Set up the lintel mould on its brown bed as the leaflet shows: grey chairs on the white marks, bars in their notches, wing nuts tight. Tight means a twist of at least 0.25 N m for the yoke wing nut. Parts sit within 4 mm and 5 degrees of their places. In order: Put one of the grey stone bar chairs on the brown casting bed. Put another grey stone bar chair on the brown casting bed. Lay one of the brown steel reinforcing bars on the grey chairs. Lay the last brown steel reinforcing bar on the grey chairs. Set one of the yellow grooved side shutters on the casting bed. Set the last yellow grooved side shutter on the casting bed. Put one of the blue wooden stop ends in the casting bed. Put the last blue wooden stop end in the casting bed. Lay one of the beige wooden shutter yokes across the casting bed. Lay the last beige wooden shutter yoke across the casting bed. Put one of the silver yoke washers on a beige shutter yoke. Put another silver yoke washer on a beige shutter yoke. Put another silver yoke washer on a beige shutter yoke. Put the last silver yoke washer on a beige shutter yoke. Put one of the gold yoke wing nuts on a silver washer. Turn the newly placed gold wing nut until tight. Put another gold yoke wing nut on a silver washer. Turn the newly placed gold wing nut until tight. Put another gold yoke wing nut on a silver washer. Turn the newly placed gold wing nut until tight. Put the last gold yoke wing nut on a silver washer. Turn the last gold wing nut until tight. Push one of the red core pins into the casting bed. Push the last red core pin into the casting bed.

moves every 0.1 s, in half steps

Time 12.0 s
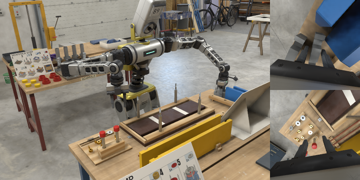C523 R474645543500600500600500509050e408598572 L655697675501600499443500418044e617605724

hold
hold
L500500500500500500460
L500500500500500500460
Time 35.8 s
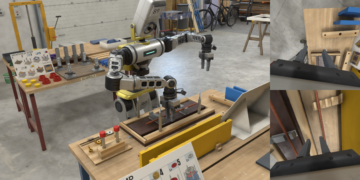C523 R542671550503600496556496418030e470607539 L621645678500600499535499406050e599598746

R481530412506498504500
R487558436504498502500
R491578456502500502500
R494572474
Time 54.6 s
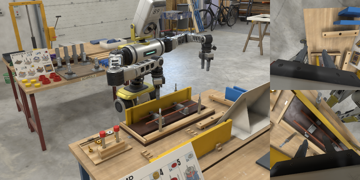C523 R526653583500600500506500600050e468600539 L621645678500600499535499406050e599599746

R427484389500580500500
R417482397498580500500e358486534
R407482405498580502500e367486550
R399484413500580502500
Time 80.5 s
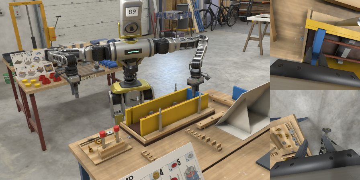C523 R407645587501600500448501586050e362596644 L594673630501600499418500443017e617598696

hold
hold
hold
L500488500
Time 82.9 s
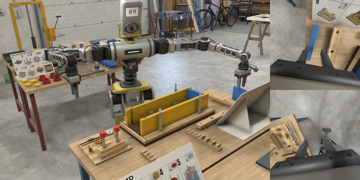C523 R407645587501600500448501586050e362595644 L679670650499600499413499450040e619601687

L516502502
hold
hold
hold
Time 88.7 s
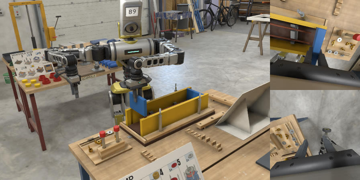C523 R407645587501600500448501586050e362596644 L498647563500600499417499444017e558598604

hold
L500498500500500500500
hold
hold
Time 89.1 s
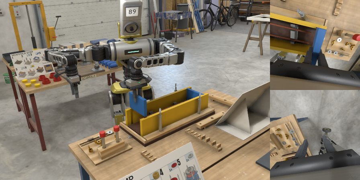C523 R407645587501600500448501586050e362596644 L498647563500600499418499443017e558597604

hold
L500506500
L500512502
L502514502
L502512500
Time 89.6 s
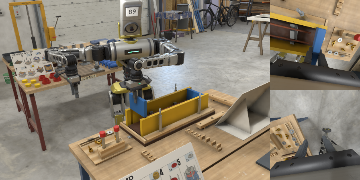C523 R407645587501600500448501586050e362596644 L498648563500600499418499443017e558598604

L500508500
hold
hold
hold
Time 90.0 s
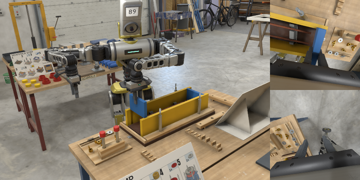C523 R407645587501600500448501586050e362596644 L498650563500600499418499443017e558599604

L500514500
L500532500
L500546500
L500550500
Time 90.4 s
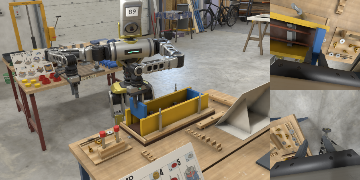C523 R407645587501600500448501586050e362596644 L498657563500600500418500443017e558602604

L500554500
L500556498
L500554498
L500550500
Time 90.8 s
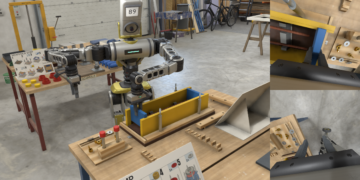C523 R407645587501600500448501586050e362596644 L498669563500600500418500443017e557608604

L500538500
L500524500
L500510500
hold
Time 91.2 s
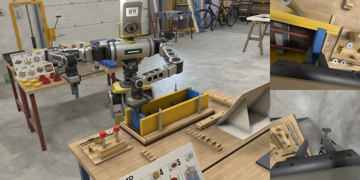C523 R407645587501600500448501586050e362596644 L498674563500600499418500443017e557611605

hold
L502500498500500502514
hold
hold
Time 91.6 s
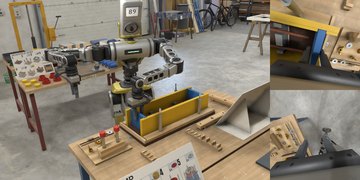C523 R407645587501600500448501586050e362596644 L498674563499600499418499443031e557611605

L498500502
L498490502
L500472500
L504450502500500500524
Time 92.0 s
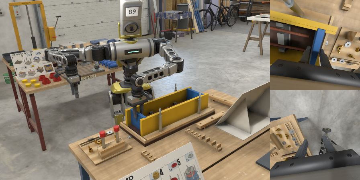C523 R407645587501600500448501586050e362596644 L498671563499600499418499443031e557610605

L508430504
L522432514
L548454527
L575478541
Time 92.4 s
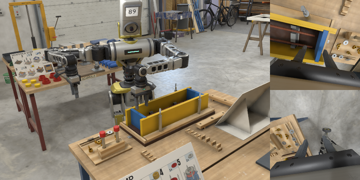C523 R406645587501600500448501586050e362596644 L506658567499600499418499443055e565604606

L599496551
L611504559502498498500
L613508561
L613508563
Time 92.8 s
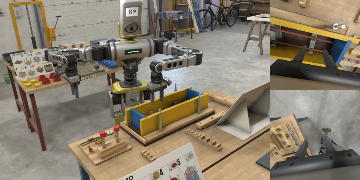C523 R407645587501600500448501586050e362596644 L529658579500600499418499442055e587604616

L615508562
L615508562
L613508561502498500500
L613506561
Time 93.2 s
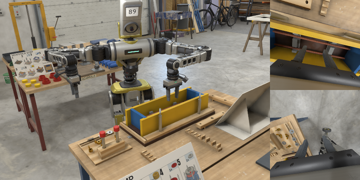C523 R407645587501600500448501586050e362596644 L551659591499600499419499442055e607604637

L615506562
L615506562
L613506561500498500500
L613506561
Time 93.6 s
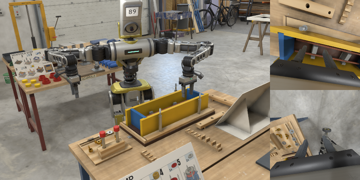C523 R407645587501600500448501586050e362596644 L578661605499600499419499441055e618603663

L613508563
L613506561
L613506561
L613508561
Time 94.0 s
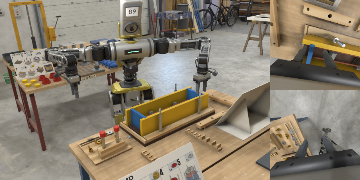C523 R407645587501600500448501586050e362596644 L603662618499600499419499441055e619599687

L611512561500498498500
L609526559
L603546555e489498540
Re500496500 L599560553e494502524
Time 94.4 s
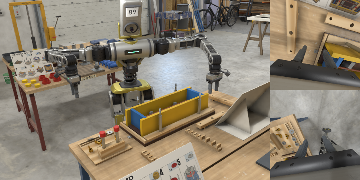C523 R407645587501600500448501586050e362596644 L626670631500600499420499440055e616597699

L595568551500498500500e498502510
L591566549e502500498
L585566547e504504490
L570554537e506506484
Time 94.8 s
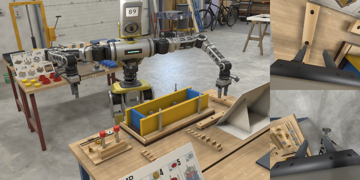C523 R407645587501600500448501586050e362595644 L645684641499600499420499439055e616598700

L550538527e504506484
L530522516e504504490
Le502502494
hold
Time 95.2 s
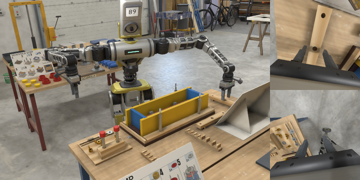C523 R407645587501600500448501586050e362595644 L651688644499600499420499440055e616598697

hold
L500500500
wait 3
L500520502
L500538502502498498500
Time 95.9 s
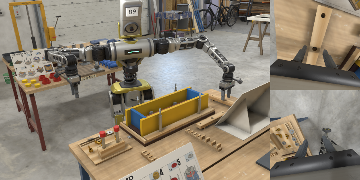C523 R407645587501600500448501586050e362595644 L651688644500600499420499440055e617599697

L500540502
L500530500500500500500
L500518500
L500506500
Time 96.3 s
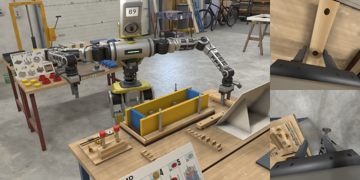C523 R407645587501600500448501586050e362595644 L651696644500600500421500439055e617600693

hold
hold
L500500500500500500460
L500500500500500500460
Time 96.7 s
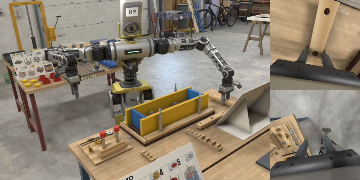C523 R407645587501600500448501586050e362595644 L651696644500600500421500439039e617600693

L500500500500500500460
L500500500500500500490
L498490500500500500490
L498472498500500500490
L486448494
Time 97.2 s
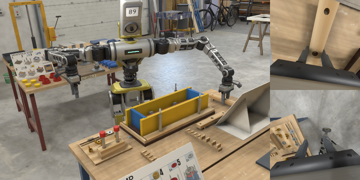C523 R407645587501600500448501586050e362595644 L650695644500600500421500439039e617599695

L466430488
L438422479
L412422469500502500500e490494534
L398426463e490500526
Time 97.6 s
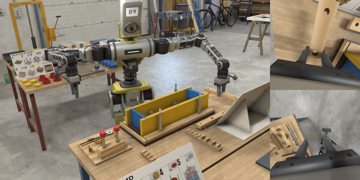C523 R407645587501600500448501586050e362595644 L641680641501600500421500439039e615596703

L392426463
L392426463502502502500
L391428461
L387430459
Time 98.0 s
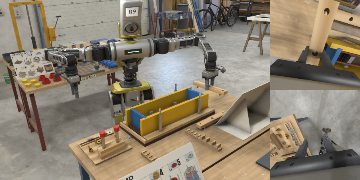C523 R407645587501600500448501586050e362595644 L618664633501600500420501440039e614596703

L385434460500502502500
L385438460
L387442461502502502500
L402460465502502502500
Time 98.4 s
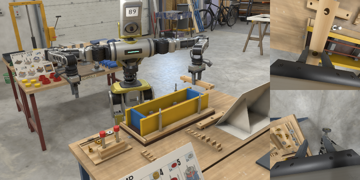C523 R407645587501600500448501586050e362595644 L591648624501600500419501441039e618598690

L422490473
L448520483500502502500
L474538490
L492536496
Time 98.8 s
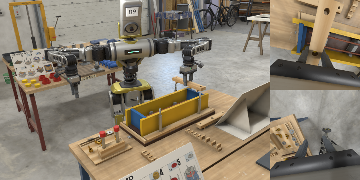C523 R407645587501600500448501586050e362595644 L579650620500600500418501442039e619600679

L498518500
hold
hold
hold
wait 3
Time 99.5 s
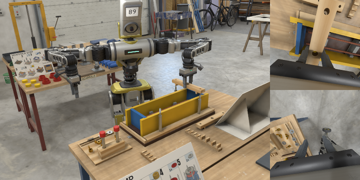C523 R407645587501600500448501586050e362595644 L579653620500600500418500442039e619600679

L500506500
L500512500
L500514502
L500514500
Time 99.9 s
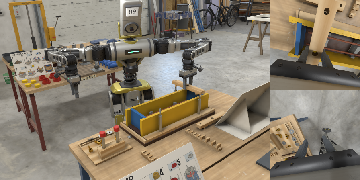C523 R407645587501600500448501586050e362595644 L579655620500600500418500442039e619600679

L498508500
hold
hold
hold
L500512500
